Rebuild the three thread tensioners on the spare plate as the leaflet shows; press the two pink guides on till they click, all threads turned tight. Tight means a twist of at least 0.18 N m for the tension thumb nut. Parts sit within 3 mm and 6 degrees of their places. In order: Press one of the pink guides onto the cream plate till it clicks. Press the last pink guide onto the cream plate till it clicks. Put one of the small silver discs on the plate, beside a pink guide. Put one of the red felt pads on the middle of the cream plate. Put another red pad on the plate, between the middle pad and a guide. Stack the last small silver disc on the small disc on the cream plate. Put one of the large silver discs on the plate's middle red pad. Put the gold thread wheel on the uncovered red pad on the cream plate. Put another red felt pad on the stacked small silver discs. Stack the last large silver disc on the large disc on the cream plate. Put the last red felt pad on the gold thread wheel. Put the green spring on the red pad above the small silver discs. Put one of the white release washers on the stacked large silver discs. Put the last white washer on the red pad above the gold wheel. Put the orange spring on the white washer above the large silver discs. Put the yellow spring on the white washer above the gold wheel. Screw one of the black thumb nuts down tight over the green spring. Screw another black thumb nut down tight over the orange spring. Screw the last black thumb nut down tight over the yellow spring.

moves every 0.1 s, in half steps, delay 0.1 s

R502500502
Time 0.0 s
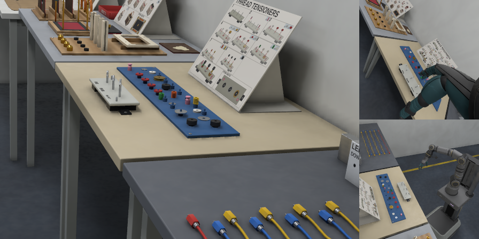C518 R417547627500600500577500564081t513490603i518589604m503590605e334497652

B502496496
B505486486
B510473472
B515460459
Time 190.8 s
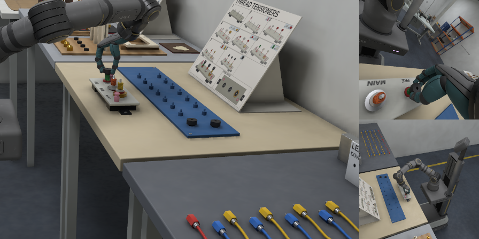C518 R458599667500600499423501564018t511523604i520553605m505554605e429555594

R501500497503632501500t505524491i498488496m499488495
R502500499503632501500
R502498499502632499500
R502498499500630500500
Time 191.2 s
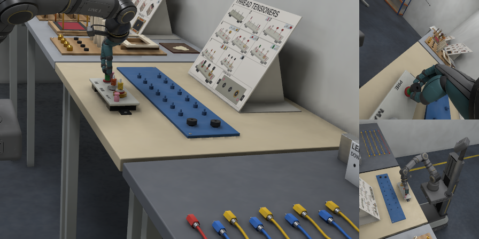C518 R458599667500600500485500599017t511524604i520553605m505554605e414545586

R501498497500630500500
R501498497500626500500e373422587
R501500497500620500500e392444593
R504502498502606499500t508522492m499485493
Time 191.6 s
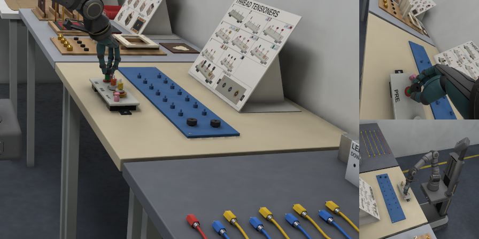C518 R458599667500600499561501579017t509525604i520553605m505556606e390528595

R505502496502590499500e452480566
R505502496500564500500
R504500494500536500500
hold
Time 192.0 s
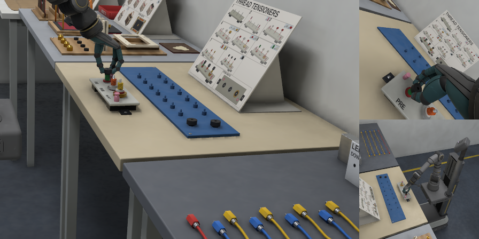C518 R458599667500600501592500539016t508525604i520551605m505556606e379523607

Rt511522492
hold
hold
R503500492498518501500
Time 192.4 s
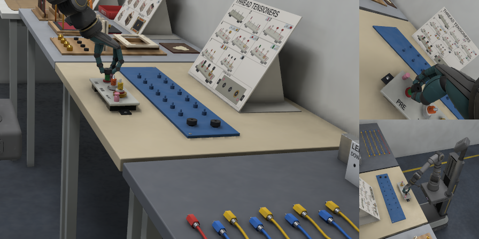C518 R458599667500600501593499536016t508525604i520551605m505556606e379523608

R503500492498534501500
R503500492498532501500t512523492m499484493
hold
hold
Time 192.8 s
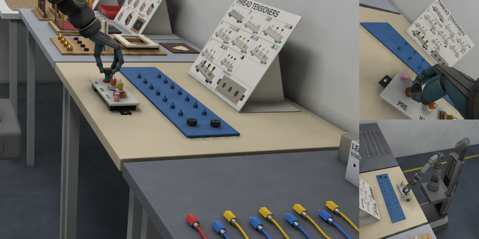C518 R458599668500600501597500523016t509525604i520551605m505556606e379523609

R503500492
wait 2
R503498492498492501500t512523491e505504484
R503496492498482501500t510518494i498493497m499487495e509506473
R503494492500482500500t503506499i499497499m500496499
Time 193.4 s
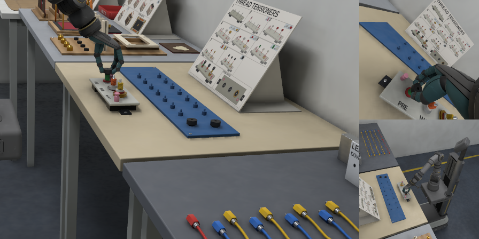C518 R458599668500600501597500524016t510525604i520551605m505556606e380523609

R503496492t499500500i500501500m500501500
Rt499499500m500501500
Rt499499500i500501500m500502500
Rt499498500i499501500m500502500
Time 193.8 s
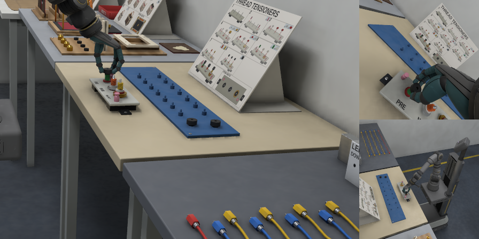C518 R458599667500600501595500532020t510523605i521554605m505558606e381524606

Rt500494499i499505499m500505499
Rt501494499i499507499m500504499
Rt502496500i499507499m500501499
Rt502499501i499504501
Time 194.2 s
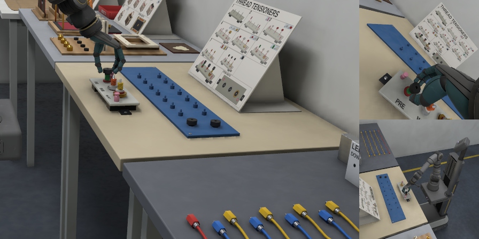C518 R458599666500600501595500531029t510518604i520559605m505562605e381524605

Ri500500501
Rt501501500
hold
Rt501500500
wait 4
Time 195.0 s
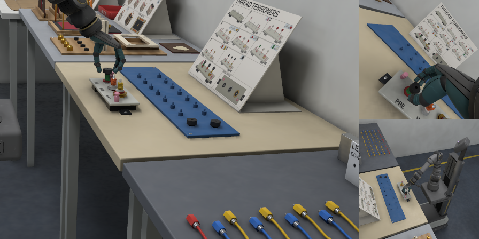C518 R458599667500600501595500531031t512517605i520561605m505561605e381524605

R503502501
hold
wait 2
R502496499
R502494499
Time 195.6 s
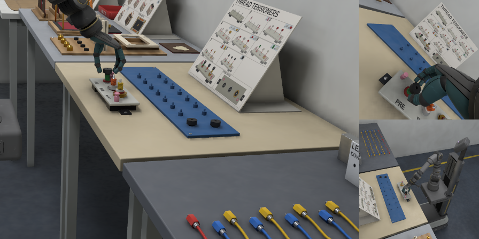C518 R458599667500600501595500531031t513517605i520561605m505561605e381524606

R500488500e505502487
R502482499t500497500i500503500m500503500e508504480
R509468491e510508471
R520460477498502501500t500497500i500503500m500503500e510510466
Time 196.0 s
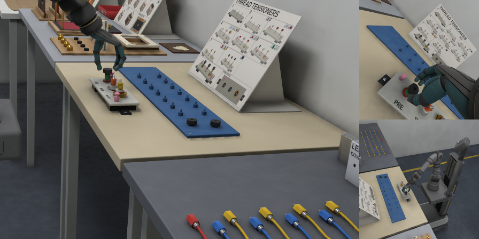C518 R458597667500600501595500531034t512516605i520563606m505563605e381524604

R544466449
R566480425500504500500
R582492408500504500500
R585498405500504500500
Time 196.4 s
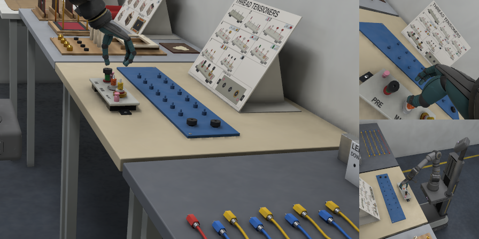C518 R467591657500600500596500530038t512514605i520565605m505565605e384526598

R586500404499504498500e527504496
R586498404499504498500e532508493
R586498404499504498500
R586498404500504500500
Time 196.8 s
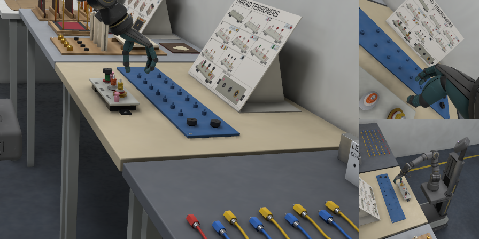C518 R483591639500600500596500527038t512514605i520565605m505565605e388527596

R586500404500504500500
R585500405499504498500
R585502405499504498500
R585502405499506498500e561552461
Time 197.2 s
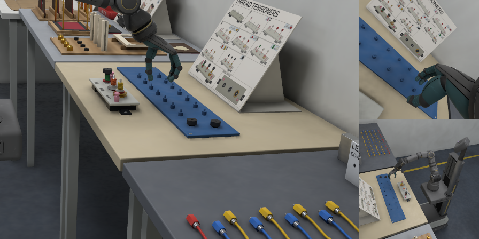C518 R498591622500600501597500525038t512514605i520565605m505565605e398533590

R585508405
R580518409499504498500
R563530429499504498500
R541538453
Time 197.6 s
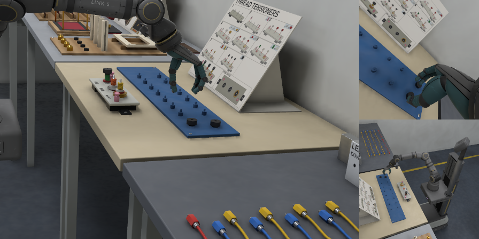C518 R513593604499600500597500523038t512514605i520565605m505565605e410543583

R521532479
R509522491
hold
R501504502
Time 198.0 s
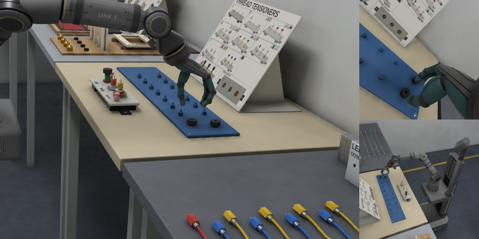C518 R517599600500600500598500522038t512514605i520565605m505565605e415548582

hold
hold
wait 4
R500512500
R500528500
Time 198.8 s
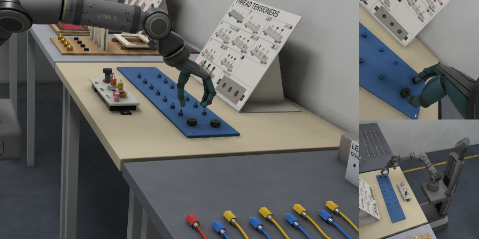C518 R517599600500600500598500522038t512514605i520565605m505565605e415549582

R500546500
R498552501
R500544500
R501530502t500504500i500497500m500497500
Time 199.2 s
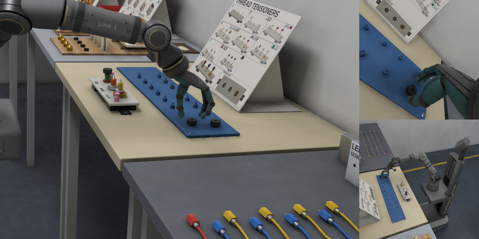C518 R517607600500600500598500522038t512514605i520565605m505565605e415550581

R501514502t500506500i500495500m500495500
R501506502t500506500i500494500m500495500
Rt500505500i500494500m500495500
Rt500505500i500494500m500495500
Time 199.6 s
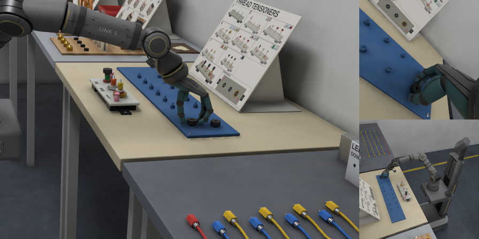C518 R517610600500600500598500522027t513520605i520559606m505560605e416551581

Rt500505500i500494500m500495500
Rt500504500i500494500m500495500
Rt500499500m500501500
Rt500506498i499497499m500498499
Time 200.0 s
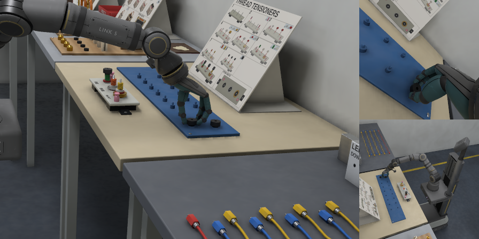C518 R517610600500600500598500522019t513522605i521553606m505556606e416551581

Rt501512496i499496498m500496498
R500500500t502514496i499496498m500495498
Rt501509498
R500498500
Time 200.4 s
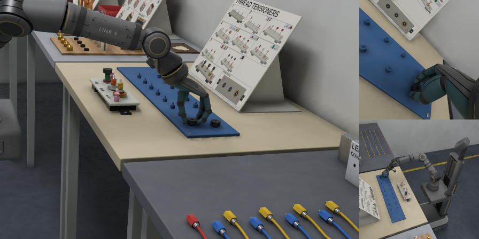C518 R517610600500600500598500522018t513524604i520553605m505556605e416551581

R500494500t501509498
R500486500500498500500
R497472504500490500500
R493460508500482500500t501510497e494508487
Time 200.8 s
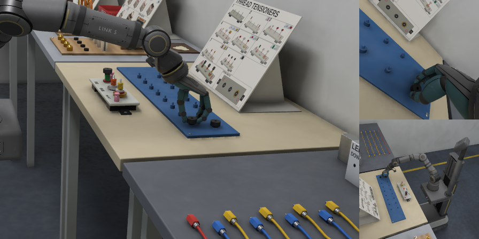C518 R517609600500600500597500523018t513524604i520553605m505556605e415550581

R480452519500470500500t501511497
R467452532500462500500i499495498
R451462546500456500500t501511497i499494498m500494498
R444474554501456502500t501513496
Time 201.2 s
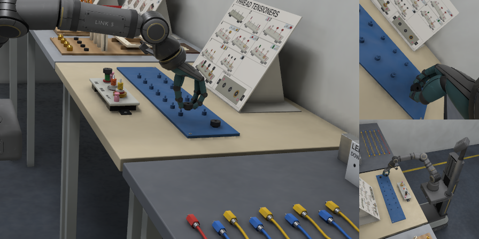C518 R513600604501600500591500541018t513524604i520553605m505556605e413551578

R441484556501456502500
R440488559501456502500
R438490560500456500500
R438490560501456502500
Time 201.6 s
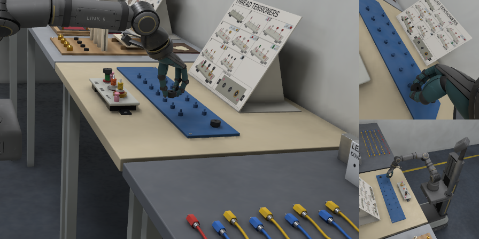C518 R502597615500600500576500565017t513525604i520553605m506556605e409551575

R440490559501454502500e492514484
R440492559501454502500e497518484
R440492559500456500500
R438492560501456502500
